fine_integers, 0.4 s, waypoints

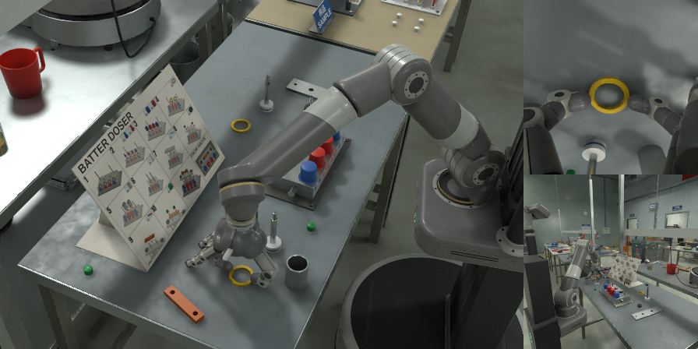R 550 377 831, -1 0 -100, 96 -27 -1, 46, tips 0 -38 160, 30 115 165, 0 32 160, -30 117 164. Base. Camera 352 1274 2017, 13 -71 -69, -98 -20 3
55033,37681,83116,-24997,-18973,64,4590,0,-3759,16009,3034,11497,16525,0,3161,16015,-3034,11670,16374,0,0,0

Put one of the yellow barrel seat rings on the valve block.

55058,37650,83390,-25004,-18974,46,3135,0,-3161,15800,3034,11229,16715,0,2260,15816,-3034,10990,16806,-4,0,0
